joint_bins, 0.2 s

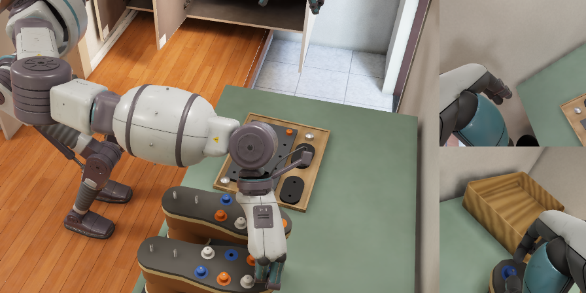R joints -27 121 58 62 70 -77 76, 856 -749 178, 1 0 -100, 30 -95 0, 11, tips 24 35 133, 26 81 135, 9 54 86. L joints 142 27 -75 101 71 -97 70, 760 -25 346, 0 0 -100, -100 0 0, 119, tips 22 14 152, 30 -130 154, 6 -130 154. Torso joints 271. Base. Camera 922 -1332 1052, -19 70 -69, 97 26 0

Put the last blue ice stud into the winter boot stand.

136 127 128 140 127 120 131 19 128 128 128 128 128 128 128 128 131 128 128 128 128 128 128 128 255 128 128 128 128 128 128 128 128 128 128 128 128 128
